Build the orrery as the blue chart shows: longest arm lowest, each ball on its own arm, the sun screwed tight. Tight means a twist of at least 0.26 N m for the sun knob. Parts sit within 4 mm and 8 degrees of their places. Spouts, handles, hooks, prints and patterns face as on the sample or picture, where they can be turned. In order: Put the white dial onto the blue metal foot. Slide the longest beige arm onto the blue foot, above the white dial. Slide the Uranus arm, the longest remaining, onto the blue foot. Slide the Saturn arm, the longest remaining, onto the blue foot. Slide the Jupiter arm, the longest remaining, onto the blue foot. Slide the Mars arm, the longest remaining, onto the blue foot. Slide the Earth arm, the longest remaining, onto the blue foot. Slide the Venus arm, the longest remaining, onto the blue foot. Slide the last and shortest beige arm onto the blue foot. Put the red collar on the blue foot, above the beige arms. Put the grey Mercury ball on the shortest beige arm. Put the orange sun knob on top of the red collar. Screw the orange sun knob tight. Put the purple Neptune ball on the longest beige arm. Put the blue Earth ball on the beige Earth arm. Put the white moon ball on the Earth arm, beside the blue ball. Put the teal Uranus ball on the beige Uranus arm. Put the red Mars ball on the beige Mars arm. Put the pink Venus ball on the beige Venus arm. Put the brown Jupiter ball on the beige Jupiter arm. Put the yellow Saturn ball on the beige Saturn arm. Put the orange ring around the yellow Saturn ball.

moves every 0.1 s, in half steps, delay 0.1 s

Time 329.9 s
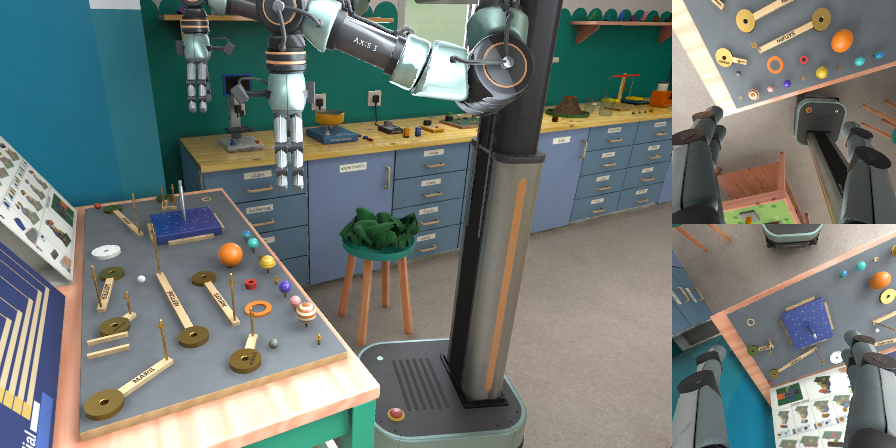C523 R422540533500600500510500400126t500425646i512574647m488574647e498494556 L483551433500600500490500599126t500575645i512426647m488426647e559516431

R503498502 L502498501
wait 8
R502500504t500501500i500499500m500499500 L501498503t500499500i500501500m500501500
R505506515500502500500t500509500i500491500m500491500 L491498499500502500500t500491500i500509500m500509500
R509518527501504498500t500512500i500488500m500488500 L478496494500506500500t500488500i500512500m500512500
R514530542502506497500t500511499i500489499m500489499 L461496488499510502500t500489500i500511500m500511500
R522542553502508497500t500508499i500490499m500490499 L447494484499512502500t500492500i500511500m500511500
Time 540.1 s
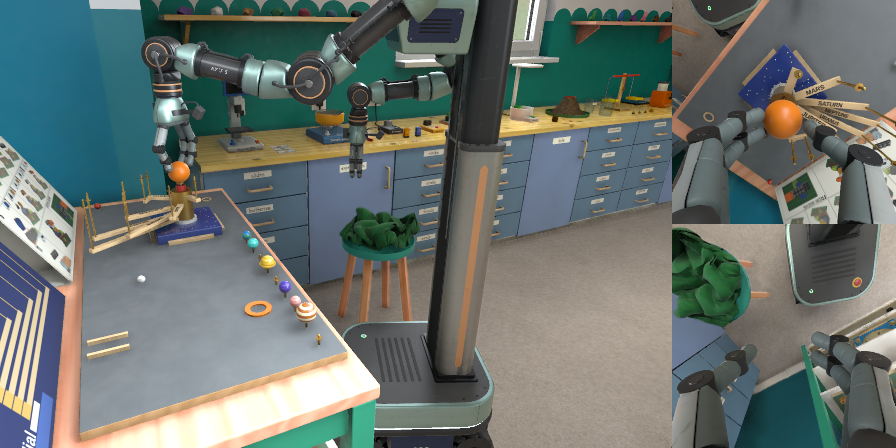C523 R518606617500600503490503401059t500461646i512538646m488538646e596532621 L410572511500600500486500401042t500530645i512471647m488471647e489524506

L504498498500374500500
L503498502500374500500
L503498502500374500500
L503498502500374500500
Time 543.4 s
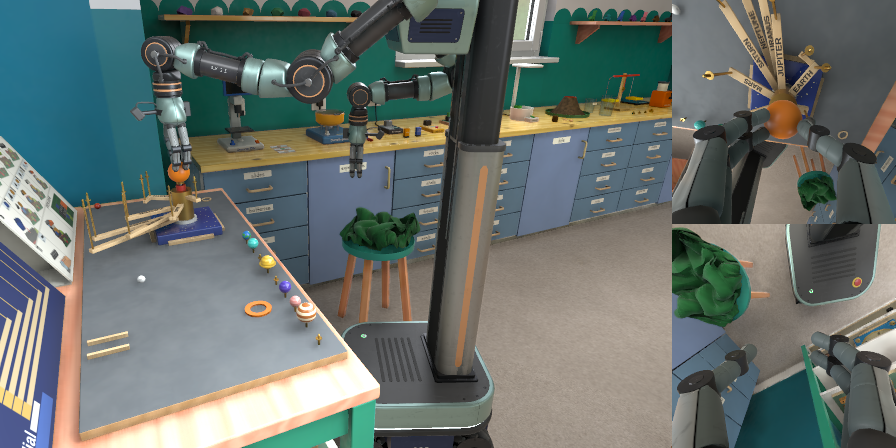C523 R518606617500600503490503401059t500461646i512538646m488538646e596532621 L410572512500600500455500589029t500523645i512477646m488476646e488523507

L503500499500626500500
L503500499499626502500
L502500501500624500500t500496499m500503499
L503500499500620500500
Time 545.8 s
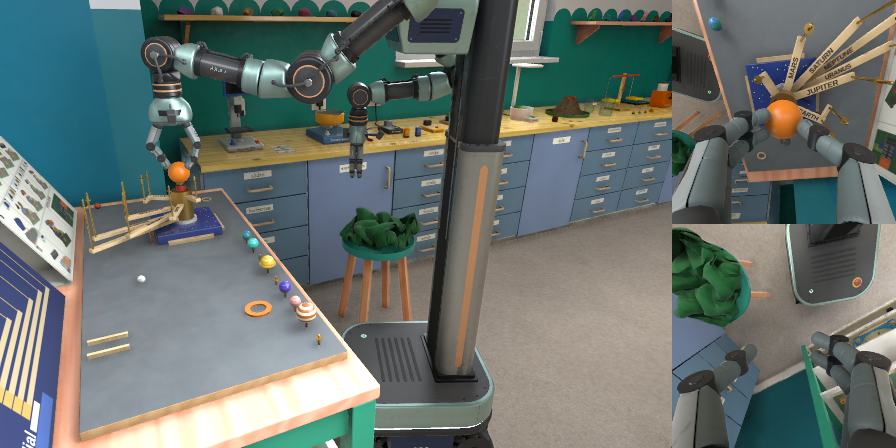C523 R518606617500600503490503401059t500461646i512538646m488538646e596532621 L410572511500600500404500474029t500523645i512477646m488477646e488523506

Lt500503500i500498500m500498500
Lt500504500i500496500m500496500
Lt500504500
Lt500502500i500497500m500497500
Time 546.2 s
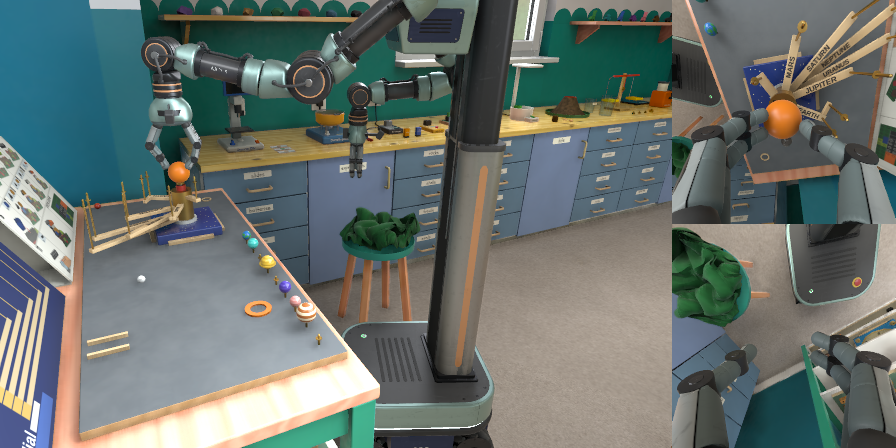C523 R518606617500600503490503401059t500461646i512538646m488538646e596532621 L410572512500600500403500476035t500526645i512474646m488474646e489524507

Lm500498500
Lm500499500
Lt500501500i500499500
hold
Lt500502500
Li500499500m500499500
L503498499500492500500
L503498499500470500500
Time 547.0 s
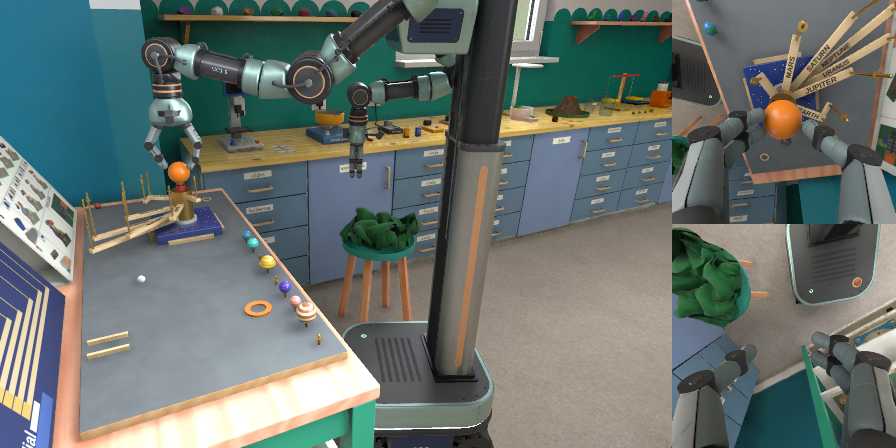C523 R518606617500600503490503401059t500461646i512538646m488538646e596532621 L410572512500600500403500476041t500530645i512472646m488472646e489524507

L503498499502442501500
L501498498502412501500
L502498497500388500500
L504498498500378500500
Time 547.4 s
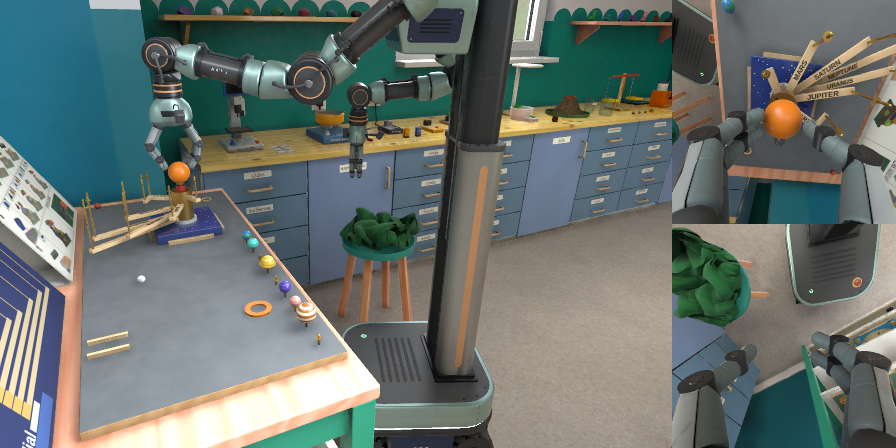C523 R518606617500600503490503401059t500461646i512538646m488538646e596532621 L410572511500600500424500434041t500530645i512471646m488471646e489524506

L503498499500376500500
L504498500500376500500
L503498499500374500500
L504498500502376501500
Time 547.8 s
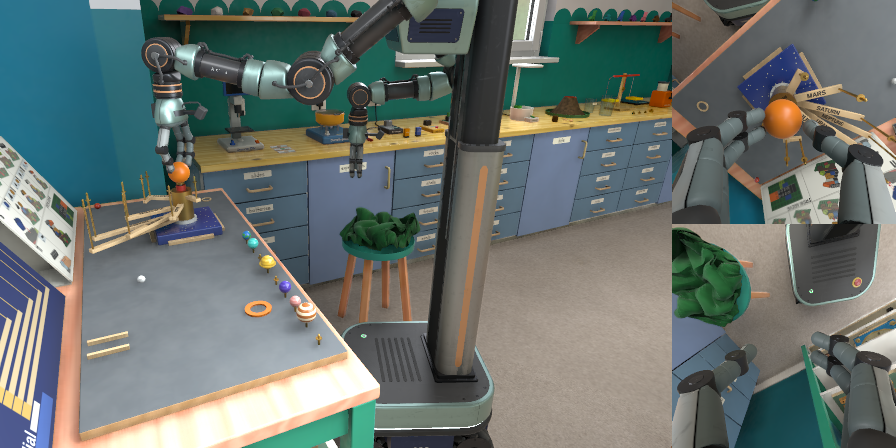C523 R518606617500600503490503401059t500461646i512538646m488538646e596532621 L410572511500600500491500400041t500530645i512471646m488471646e489524506

L503498499502374501500
L504498500500374500500
L503498499501374498500
L503498502500374500500
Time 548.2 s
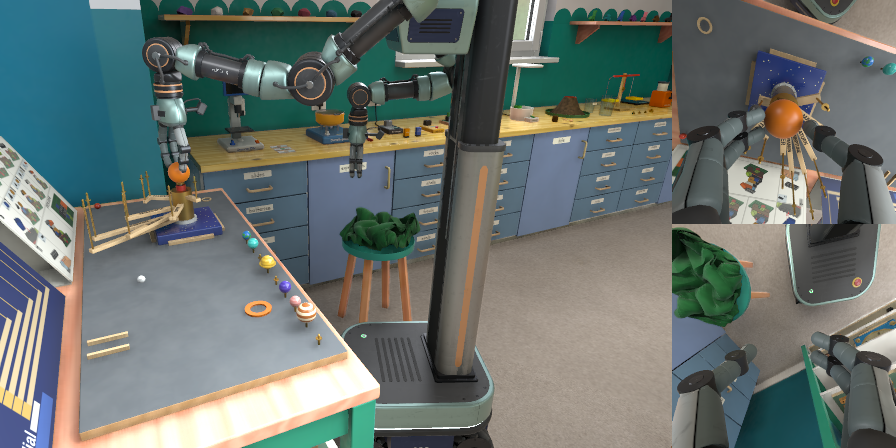C523 R518606617500600503490503401059t500461646i512538646m488538646e596532621 L410572511500600500570500429041t500530645i512471646m488471646e489524507

L503498499500376500500
L503498502500378500500
L502498501500380500500
L502498501500380500500
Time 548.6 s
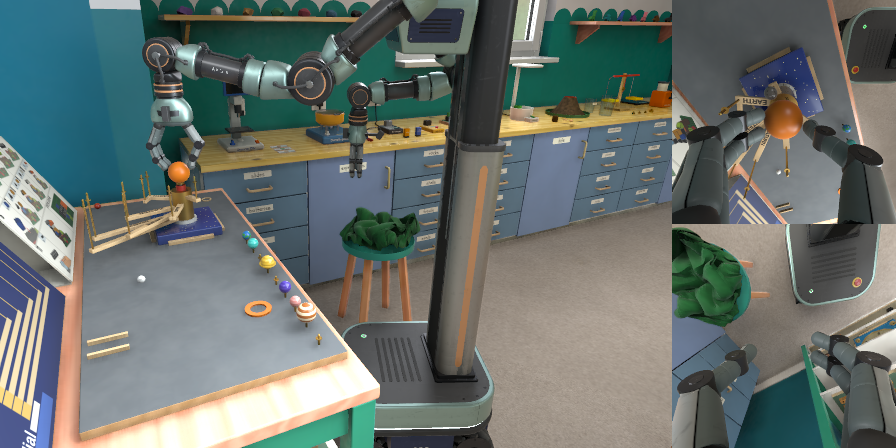C523 R518606617500600503490503401059t500461646i512538646m488538646e596532621 L411572512500600500600500508041t500530645i512471646m488471646e489524507

L500498500502382501500
L500498500502380501500
L500498500500380500500
L502498501500378500500
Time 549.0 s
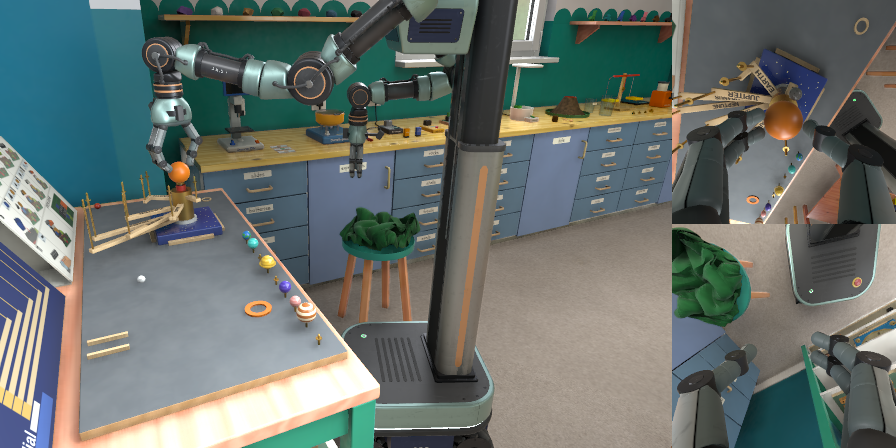C523 R518606617500600503490503401059t500461646i512538646m488538646e596532621 L410572512500600500561500579041t500530645i512471646m488471646e489524507

L502498501500376500500
L501498498500374500500
L501498498500374500500
L501498498500374500500
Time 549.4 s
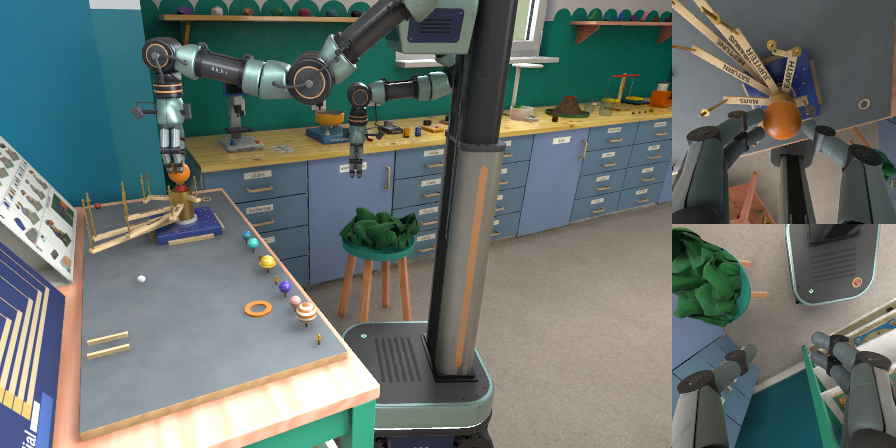C523 R518606617500600503490503401059t500461646i512538646m488538646e596532621 L410572512500600500480500598041t500530645i512471646m488471646e489524507

L501498498500378500500
L501496498500398500500
L501496498500422500500t500498500i500503500m500503500
L503498499500456500500t500496500i500505500m500504500
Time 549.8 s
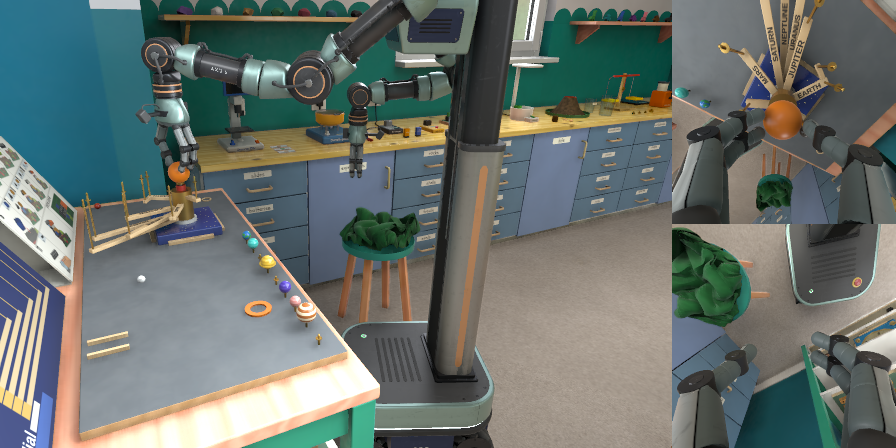C523 R518606617500600503490503401059t500461646i512538646m488538646e596532621 L410572512500600500411500546041t500530645i512471646m488471646e489524506

Lm500504500
Lt500496500i500504500m500504500
Lt500499500i500501500m500501500
L500498500t500497499i500503499m500503499
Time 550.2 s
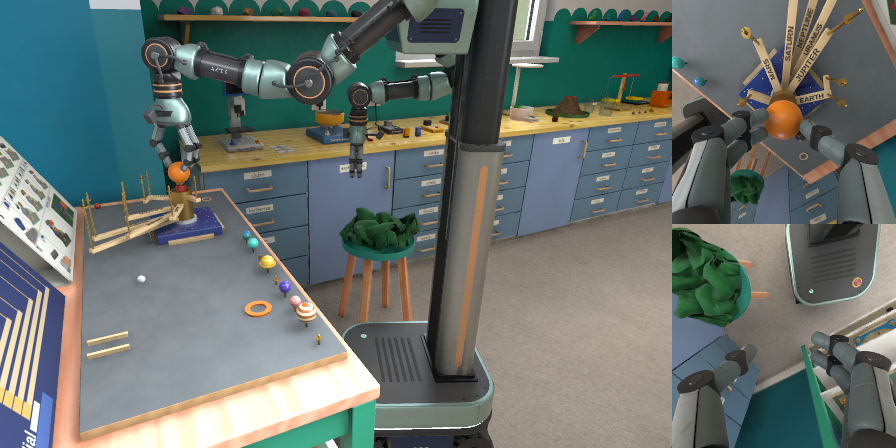C523 R518606617500600503490503401059t500461646i512538646m488538646e596532621 L410572512500600500406500534034t500526645i512475647m488475646e489524506

L500498500500504500500t500495499i500505499m500504499
L500498500500522500500t500496499
L502498501500548500500
L502500501500580500500m500504499
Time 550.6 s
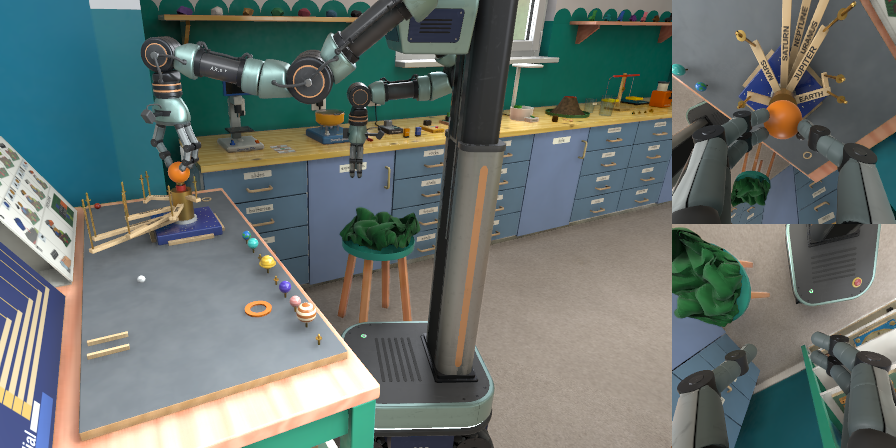C523 R518606617500600503490503401059t500461646i512538646m488538646e596532621 L410572512500600500412500548031t500524644i512476646m488476646e488523506

L502500501500608500500t500497500
L502500501500620500500
L503500499502624501500i500505499
L504500500502624501500m500504500
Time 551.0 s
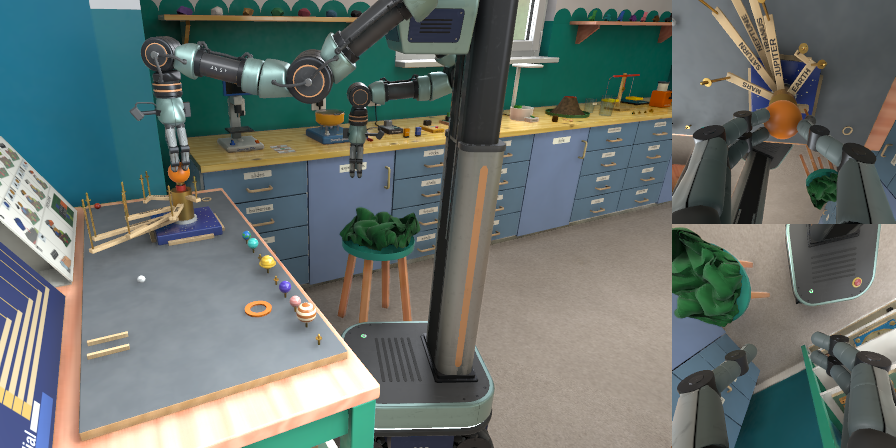C523 R518606617500600503490503401059t500461646i512538646m488538646e596532621 L410572512500600500473500596030t500523645i512477646m488476646e488523507

L504500500500626500500t500497499
L503500499499622502500
L503502499500622500500
L503502499500618500500
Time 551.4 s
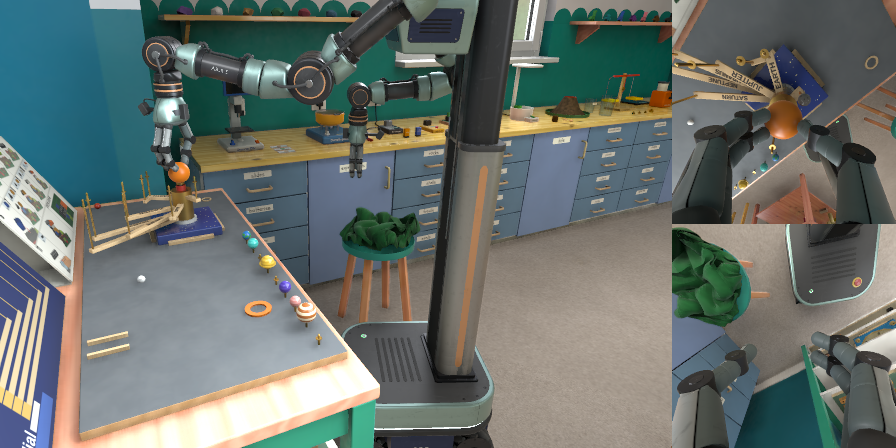C523 R518606617500600503490503401059t500461646i512538646m488538646e596532621 L410572512500600500547500588029t500524645i512478646m488477646e489524507

L504500498500620500500t500496499
L504502498500620500500
L504502498500618500500
L504502498500618500500
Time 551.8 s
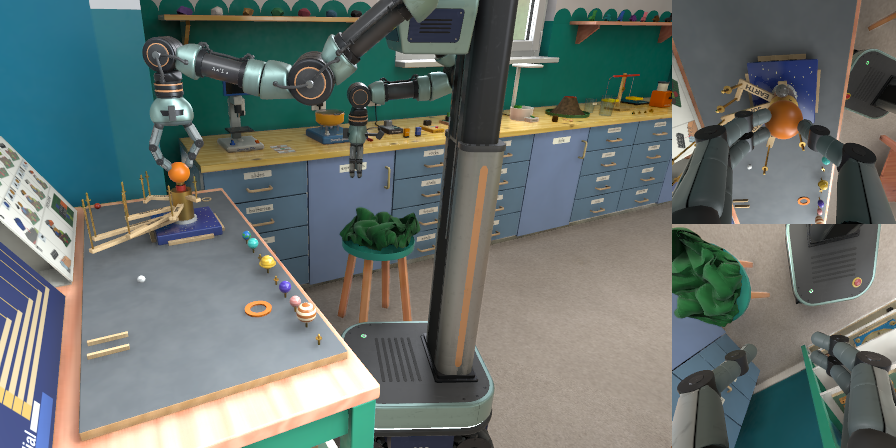C523 R518606617500600503490503401059t500461646i512538646m488538646e596532621 L410572512500600500597500525029t500524645i512478646m488477646e489524507

L502502497500624500500
L502502497500626500500
L502502497500624500500
L501502498498626499500
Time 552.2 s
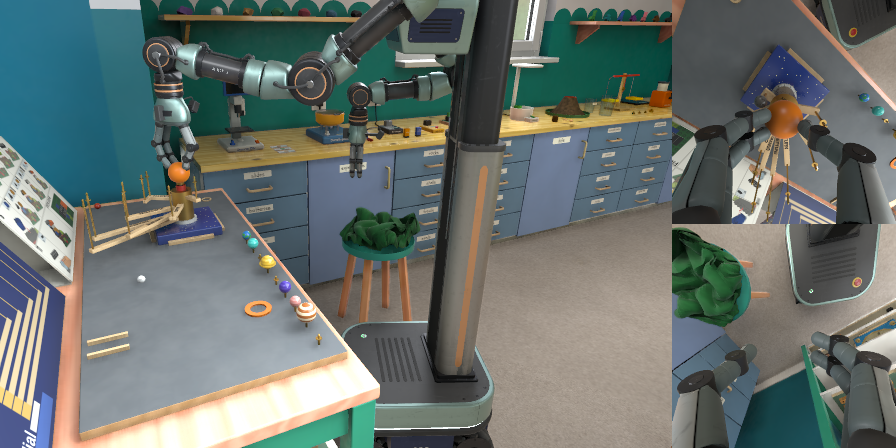C523 R518606617500600503490503401059t500461646i512538646m488538646e596532621 L410572512500600500582501443029t500524645i512478646m488477646e489524506

L499502497498626499500m500503499
L499502497500626500500
L499502497500624500500
L499502497500624500500
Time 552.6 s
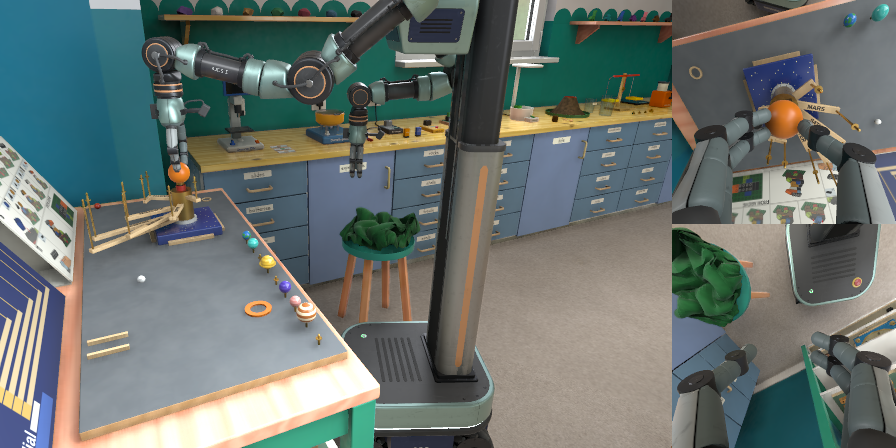C523 R518606617500600503490503401059t500461646i512538646m488538646e596532621 L410572511500600500508500400029t500524645i512478646m488478646e489524506

L498500499500624500500
L498502499500624500500
L500502500499624502500
L500502500499610502500
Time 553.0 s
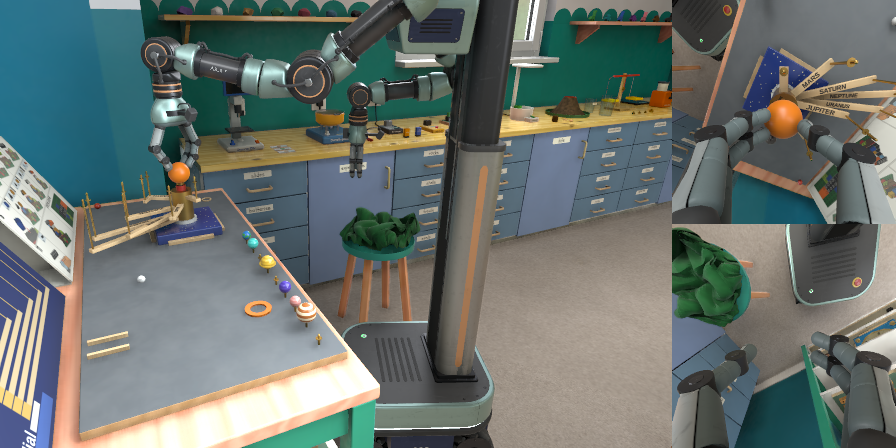C523 R518606617500600503490503401059t500461646i512538646m488538646e596532621 L410572511500600500429500430029t500523645i512477646m488477646e488523506

L500502500500584500500
L500500500500552500500t500498500i500502500m500502500
L500500500502524501500t500501500i500499500m500499500
Lt500502500i500498500m500498500
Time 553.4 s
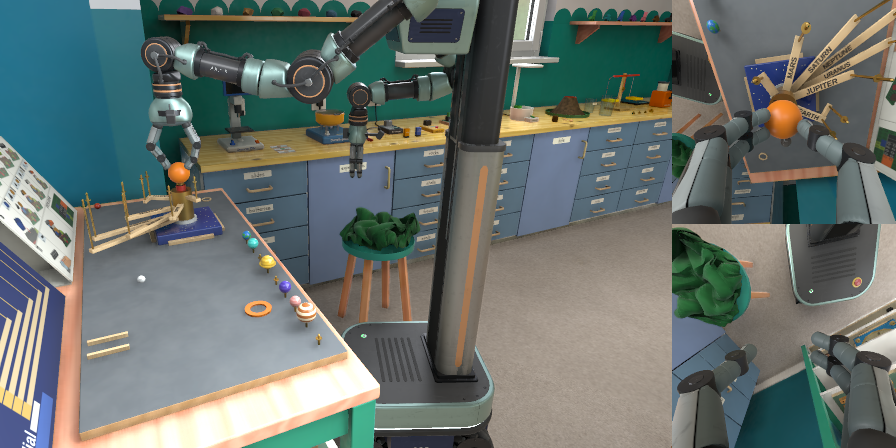C523 R518606617500600503490503401059t500461646i512538646m488538646e596532621 L410572512500600500403500476030t500523645i512477646m488476646e488524506

Lt500503500i500497500m500497500
Lt500504500i500496500m500496500
Li500497500
L503500499i500498500
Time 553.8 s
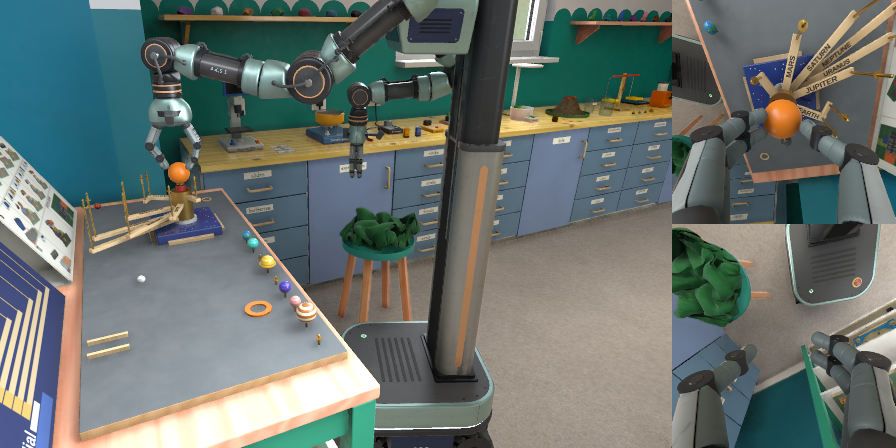C523 R518606617500600503490503401059t500461646i512538646m488538646e596532621 L410572512500600500403500476036t500527645i512473646m488473646e489524506

hold
Li500499500
Lt500501500
Lt500502500i500499500
hold
Lm500499500
L503498499500486500500
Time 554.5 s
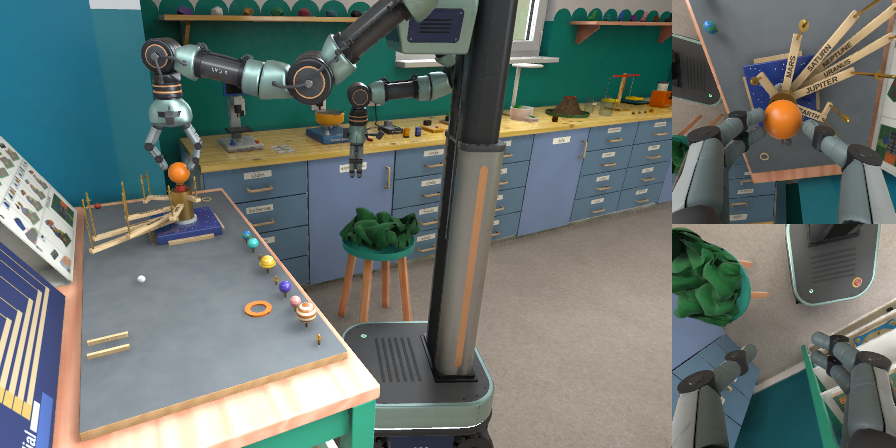C523 R518606617500600503490503401059t500461646i512538646m488538646e596532621 L410573512500600500403500476041t500530645i512472646m488472646e489524506

L503498499500462500500
L501498498500430500500
L501498498500400500500
L504496498500382500500
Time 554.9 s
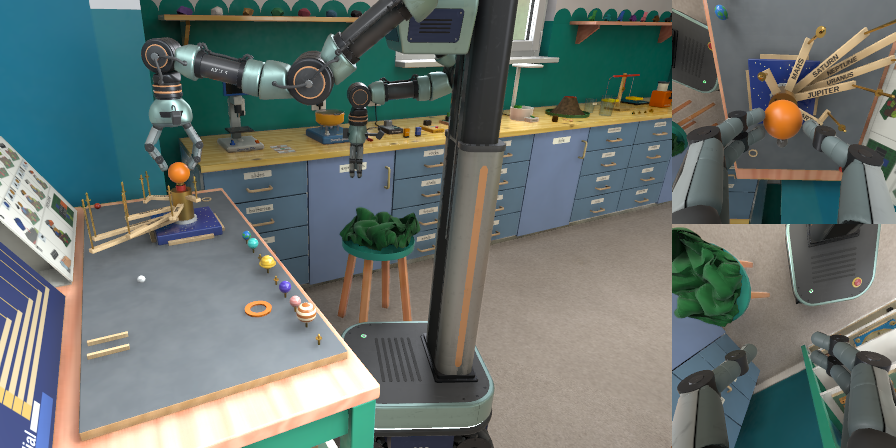C523 R518606617500600503490503401059t500461646i512538646m488538646e596532621 L410573512500600500413500451041t500530645i512471646m488471646e489524506

L504496498500376500500
L503498499500374500500
L503498499500378500500
L504498500500374500500
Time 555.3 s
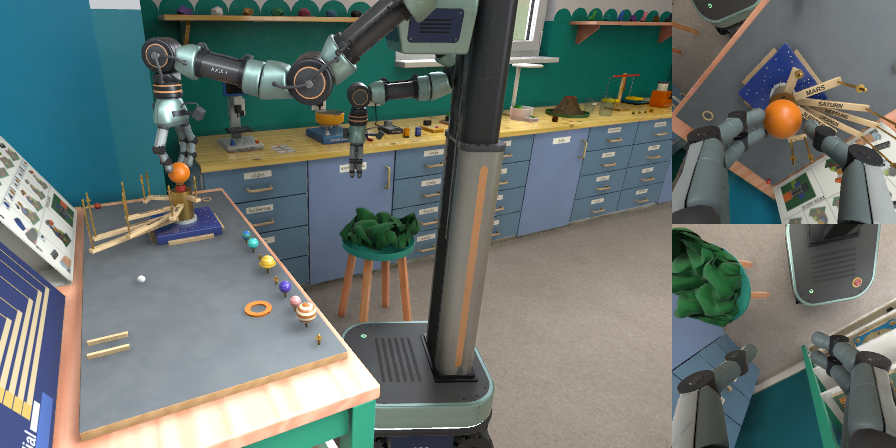C523 R518606617500600503490503401059t500461646i512538646m488538646e596532621 L410572511500600500477500403041t500530645i512471646m488471646e489524506

L504498500500376500500
L504498500500376500500
L503498499500374500500
L503498499502374501500
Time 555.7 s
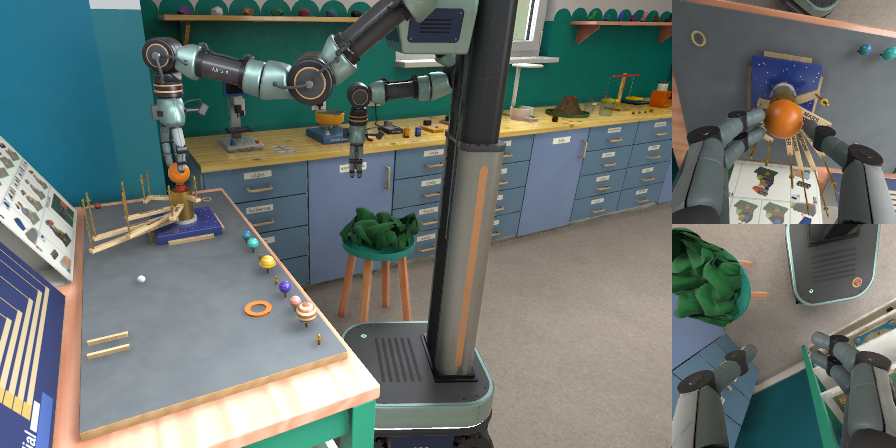C523 R518606617500600503490503401059t500461646i512538646m488538646e596532621 L410572511500600500569500427041t500530645i512471646m488471646e489524507

L503498499502374501500
L503498499500376500500
L503498502500378500500
L502498504500380500500
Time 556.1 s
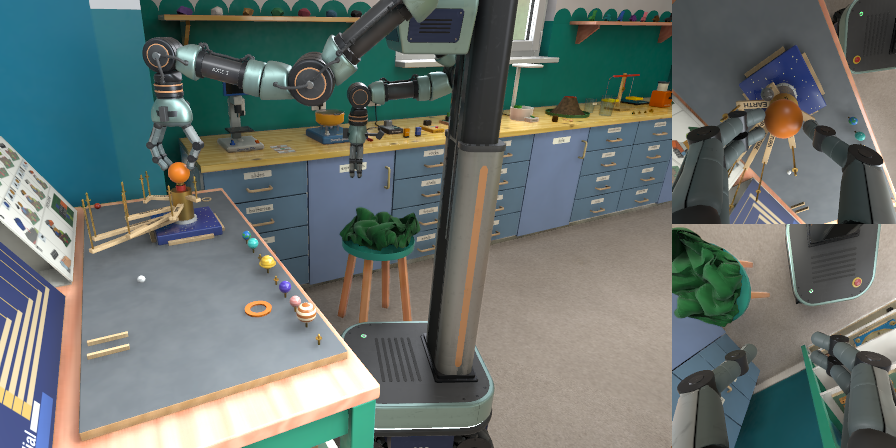C523 R518606617500600503490503401059t500461646i512538646m488538646e596532621 L411572511500600500600500495041t500530645i512471646m488471646e489524507

L502498501500382500500
L500498500500380500500
L500498500502380501500
L500498500502380501500
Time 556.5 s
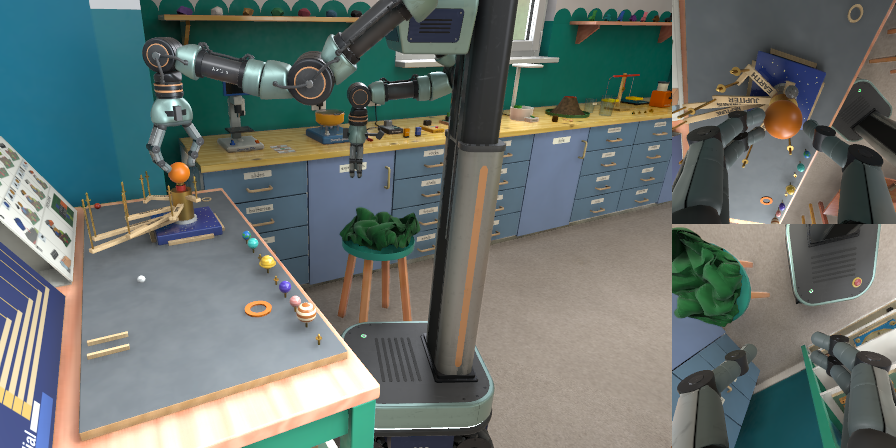C523 R518606617500600503490503401059t500461646i512538646m488538646e596532621 L410572512500600500570500571041t500530645i512471646m488471646e489524507

L501498498500380500500
L501496498500378500500
L500496500500376500500
L500498500500374500500
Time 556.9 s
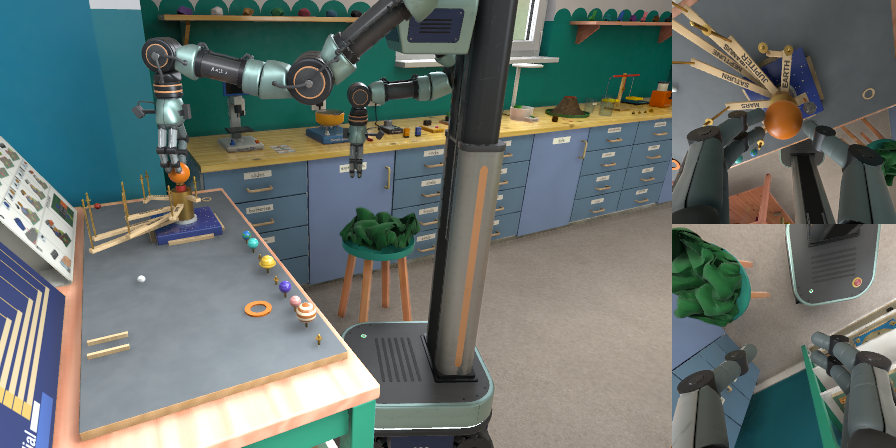C523 R518606617500600503490503401059t500461646i512538646m488538646e596532621 L410572512500600500482500598041t500530645i512471646m488471646e489524507

L501498498500376500500
L501498498500382500500
L501498498500408500500
L503498499500436500500t500496500i500505500m500504500
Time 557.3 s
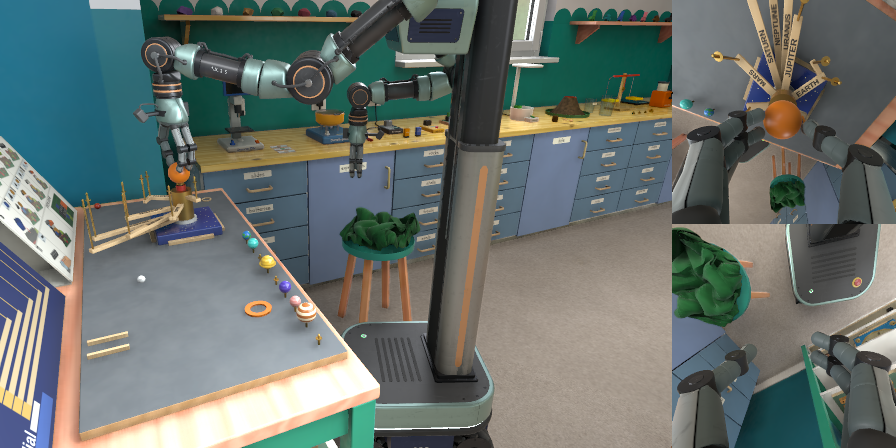C523 R518606617500600503490503401059t500461646i512538646m488538646e596532621 L410572512500600500420500560041t500530645i512471646m488471646e489524507

L503498499500468500500
L503498499m500504500
Lt500496500i500504500m500504500
Lt500499500i500501500m500501500
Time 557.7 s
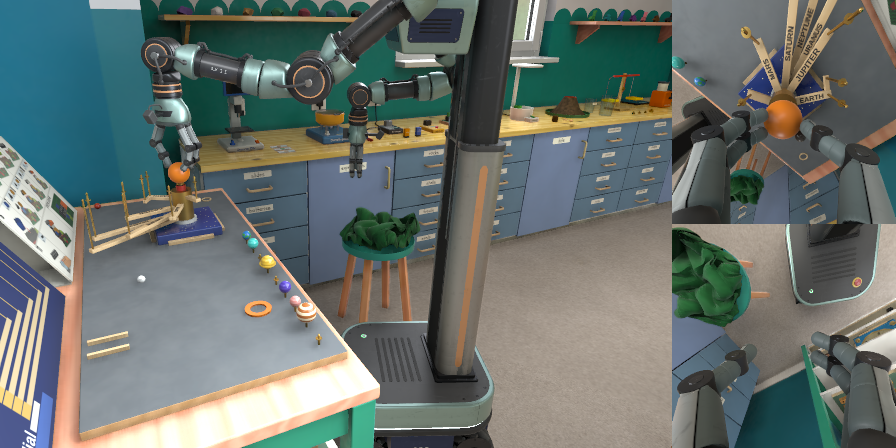C523 R518606617500600503490503401059t500461646i512538646m488538646e596532621 L410572512500600500406500534034t500526645i512475647m488475646e489524506

Lt500496499i500504499m500503499
L502498501500510500500t500497499
L502498501500532500500t500496499i500505499m500504499
L502498501500560500500
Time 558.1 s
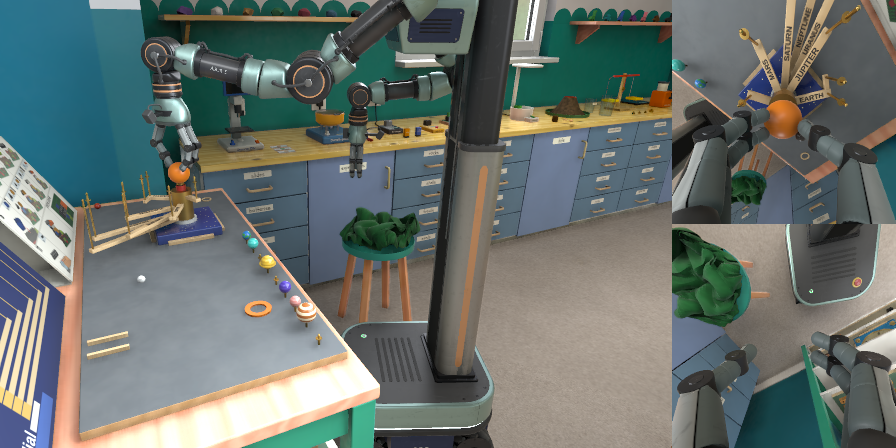C523 R518606617500600503490503401059t500461646i512538646m488538646e596532621 L410572512500600500408500538030t500524644i512477646m488477646e489524506

L503498499500594500500
L503500499499614502500i500505499
L503500499502622501500t500497500i500504499m500503500
L502500501500626500500
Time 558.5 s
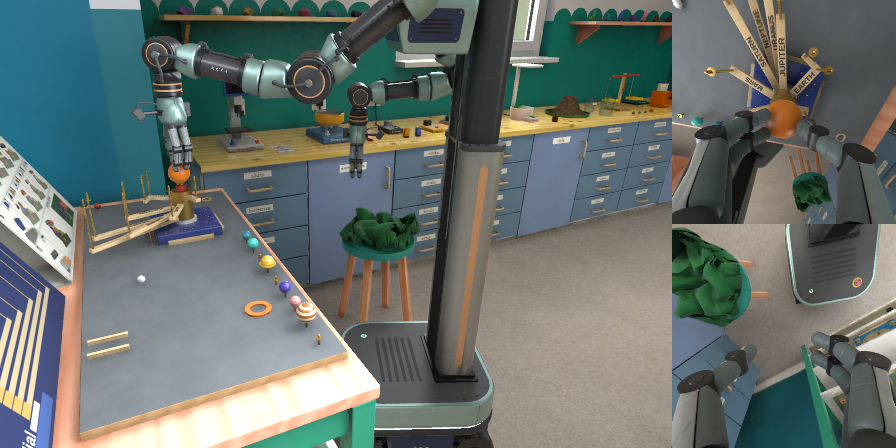C523 R518606617500600503490503401059t500461646i512538646m488538646e596532621 L410572512500600500461500592027t500522644i512478646m488478646e489524507

L502500501500626500500
L503500499500622500500i500504499
L503500499500622500500
L503500499500622500500
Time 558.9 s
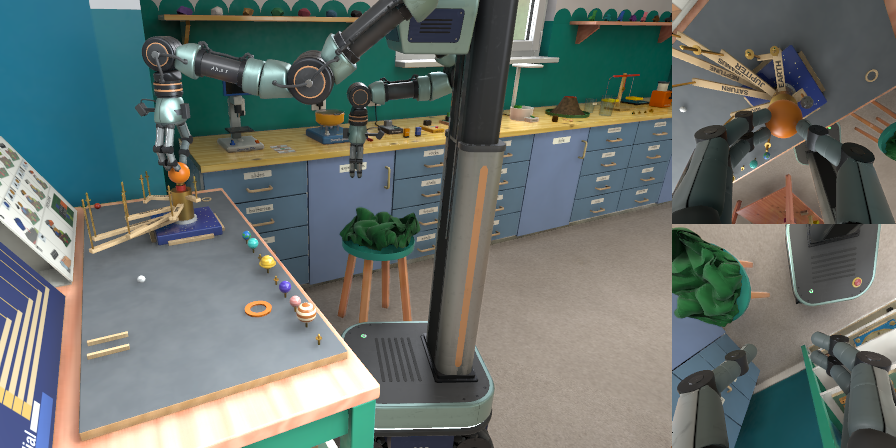C523 R518606617500600503490503401059t500461646i512538646m488538646e596532621 L410572512500600500534500594027t500522645i512478646m488478646e489524507

L503500499500622500500t500497499
L504500498500620500500
L504500498500618500500
L504500498500620500500
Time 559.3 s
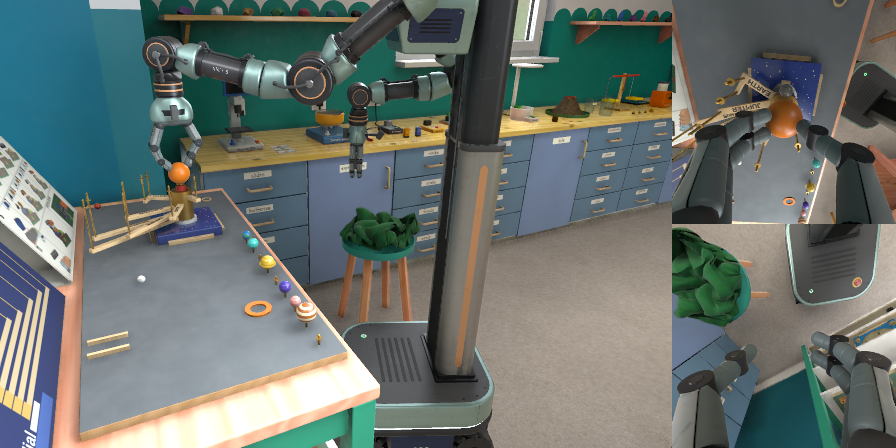C523 R518606617500600503490503401059t500461646i512538646m488538646e596532621 L410572512500600500593500537027t500522645i512478646m488478646e489524507

L504500498500620500500
L502500497500624500500
L502500497500624500500
L502500497500626500500
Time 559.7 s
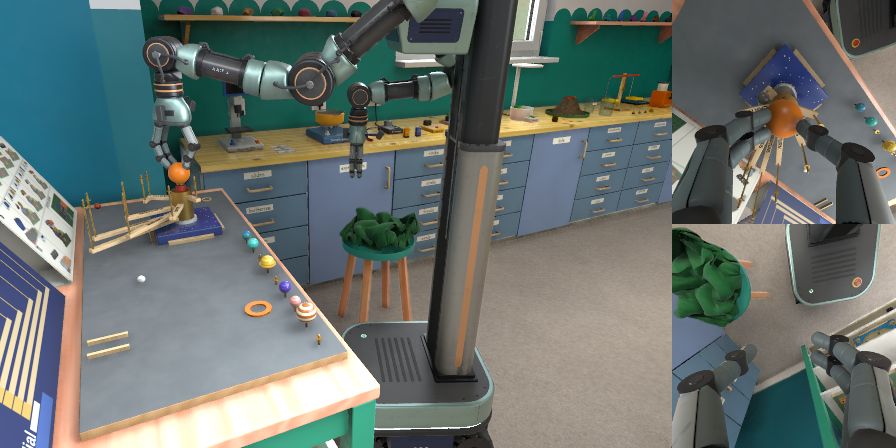C523 R518606617500600503490503401059t500461646i512538646m488538646e596532621 L410572512500600500589500454027t500522645i512478646m488478646e489524507

L501500498500626500500
L501500498498624499500
L501500498500626500500
L499500497500626500500
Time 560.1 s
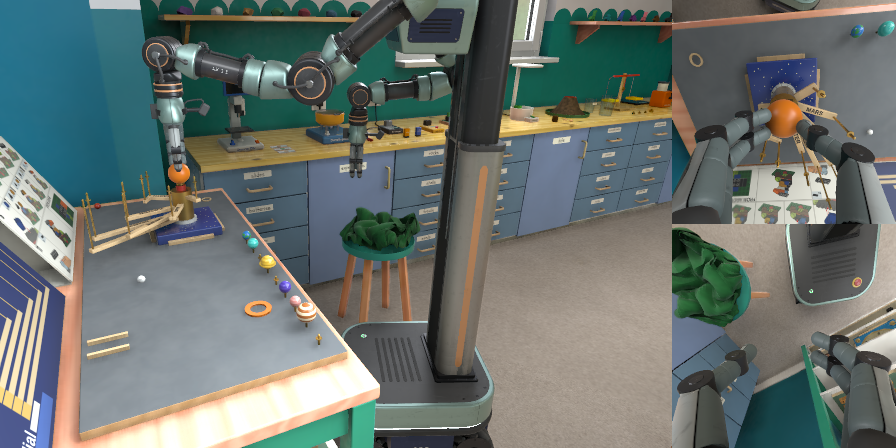C523 R518606617500600503490503401059t500461646i512538646m488538646e596532621 L410572511500600500521500402027t500522645i512478646m488478646e489524506

L499500497500624500500
L499500497499626502500
L500500500499626502500
L500500500499620502500
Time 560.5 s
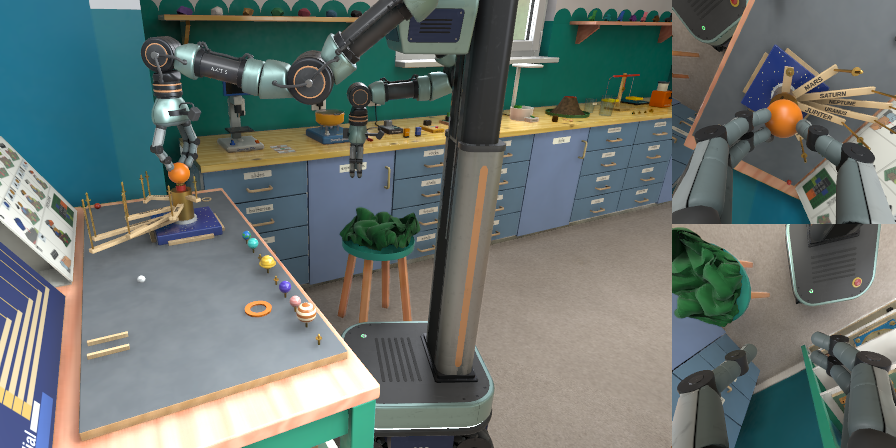C523 R518606617500600503490503401059t500461646i512538646m488538646e596532621 L410572511500600500430500428027t500522645i512478646m488478646e489524506

L500500500500600500500
L500500500500574500500
L500500500499542502500t500500499i500501500m500501500
Lt500505501i500496500m500497500
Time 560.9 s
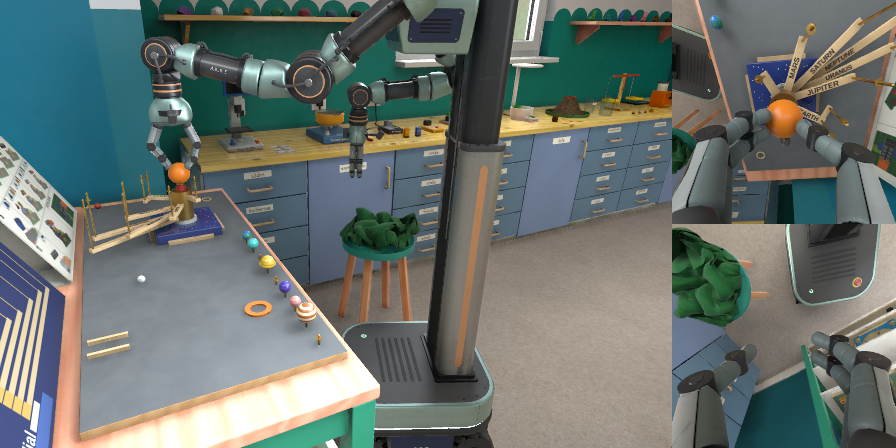C523 R518606617500600503490503401059t500461646i512538646m488538646e596532621 L410572512501600500404501473027t500522644i512478646m488478646e488524506

Lt500508501i500493500m500494500
L501498498500500500500m500493500
Lm500496500
hold
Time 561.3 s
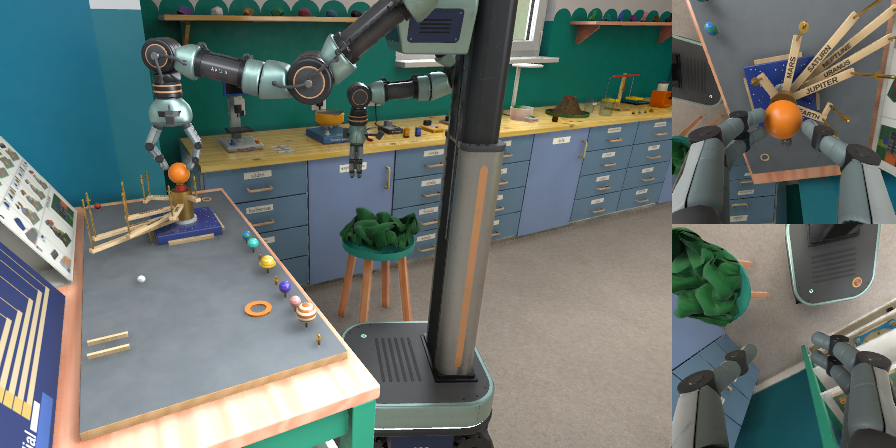C523 R518606617500600503490503401059t500461646i512538646m488538646e596532621 L410572511500600500403500476040t500529645i512472646m488472646e489524506

hold
hold
hold
L500498500500476500500
L501498498500448500500
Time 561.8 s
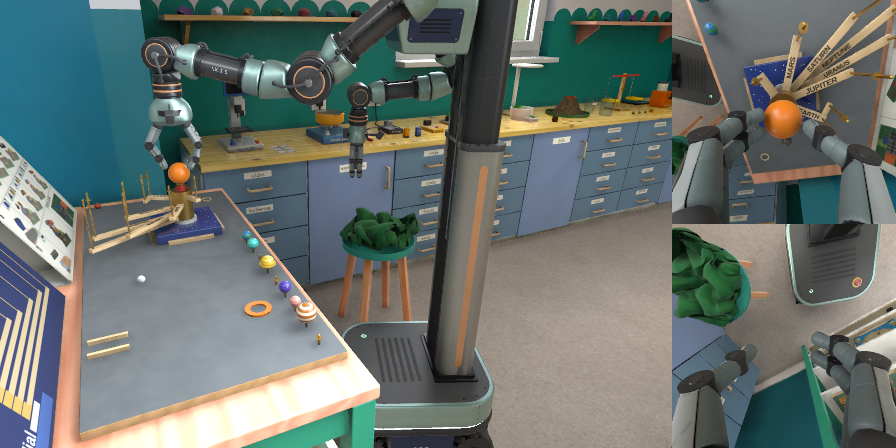C523 R518606617500600503490503401059t500461646i512538646m488538646e596532621 L410572511500600500403500475041t500530645i512471646m488471646e489524506

L503498499500414500500
L504500498500390500500
L503498499500378500500
L503498499500376500500
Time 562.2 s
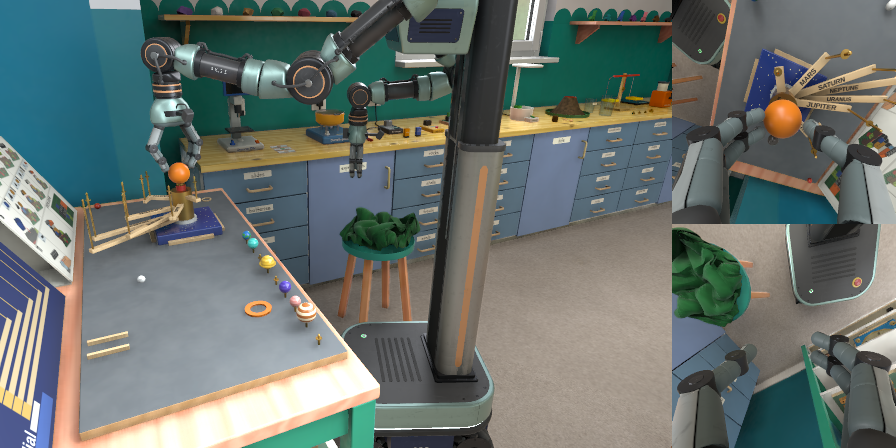C523 R518606617500600503490503401059t500461646i512538646m488538646e596532621 L410572511500600500437500423041t500530645i512471646m488471646e489524506

L503498499500374500500
L503498499500374500500
L503498499500376500500
L504498500500376500500
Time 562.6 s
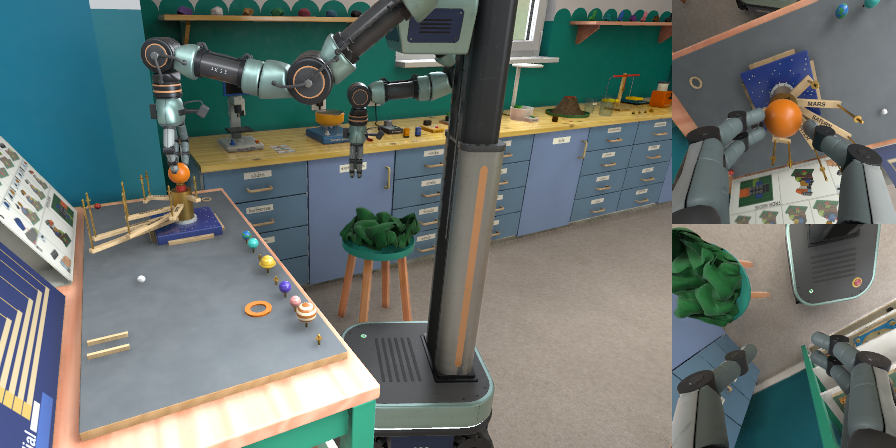C523 R518606617500600503490503401059t500461646i512538646m488538646e596532621 L410572511500600500519500402041t500530645i512471646m488471646e489524506

L504498500500376500500
L504498500499374502500
L502498501499376502500
L502500501500378500500
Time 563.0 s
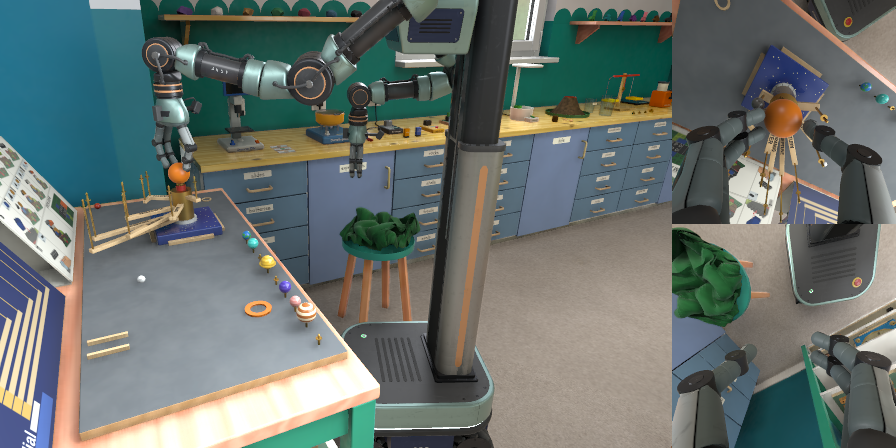C523 R518606617500600503490503401059t500461646i512538646m488538646e596532621 L410572511500600500588500452041t500530645i512471646m488471646e489524506

L502498501502382501500
L503498499502382501500
L502498501500382500500
L502500501500382500500
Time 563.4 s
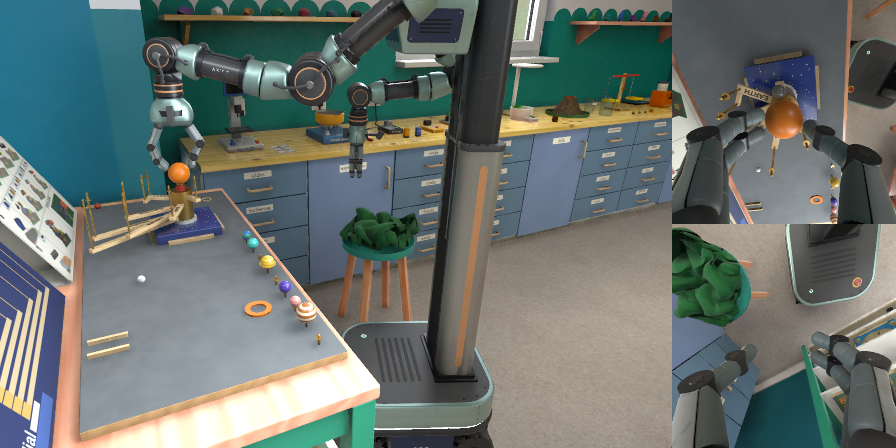C523 R518606617500600503490503401059t500461646i512538646m488538646e596532621 L410572512500600500591500542041t500530645i512471646m488471646e489524507

L502498501500382500500
L500498500500382500500
L500498500500380500500
L500498500500376500500
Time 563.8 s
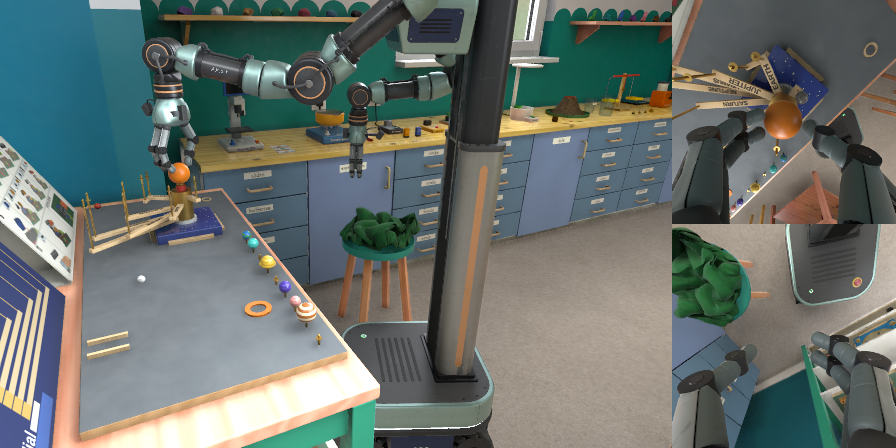C523 R518606617500600503490503401059t500461646i512538646m488538646e596532621 L410572512500600500529500596041t500530645i512471646m488471646e489524507

L501498498500376500500
L501498498500376500500
L501498498500374500500
L500498500500374500500
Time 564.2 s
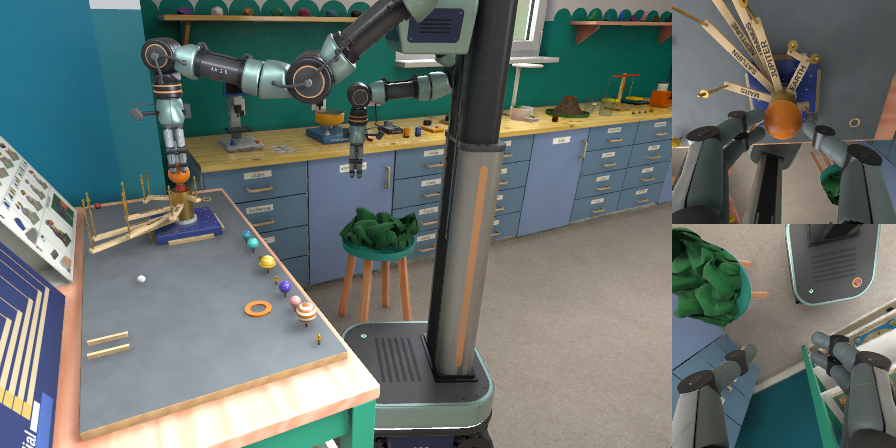C523 R518606617500600503490503401059t500461646i512538646m488538646e596532621 L410573512500600500446500584041t500530645i512471646m488471646e489524507

L501498498500390500500
L501498498500414500500t500499500
L503498499500448500500t500495500i500504500m500505500
L503498499499476502500
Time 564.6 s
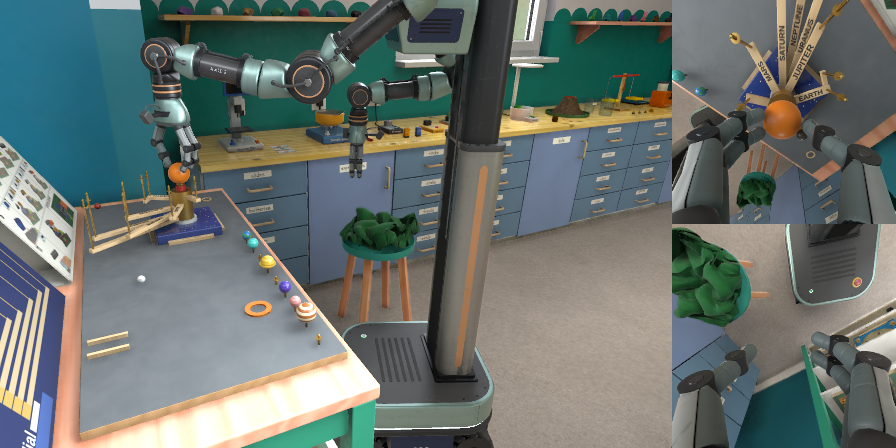C523 R518606617500600503490503401059t500461646i512538646m488538646e596532621 L410572512500600500407500537039t500528645i512472646m488472646e488523506

Lt500495500i500504500
L502498501500500500500t500496500i500504500m500499500
Lt500499500i500500501m500501500
Lt500496498i500503499m500505499
